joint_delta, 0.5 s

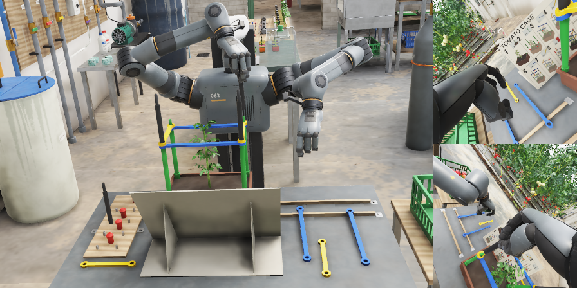R joints 118 58 -55 116 101 -86 61, 413 56 475, 6 3 -100, 85 52 7, 4, tips 17 35 123, 24 54 124, 6 58 124, -14 43 56. L joints 131 96 -122 127 87 -51 46, 558 246 262, 0 0 -100, -98 18 0, 14, tips 17 -25 108, 26 -68 109, 6 -44 75, -13 -41 67. Torso joints 456. Base. Camera 1913 137 910, -91 -11 -40, -9 99 -8

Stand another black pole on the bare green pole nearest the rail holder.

R478507490540478516518496t503527488i499486493m500485492r500500500 L500500500500500500500501t500501500i500500501m500500500r500500500
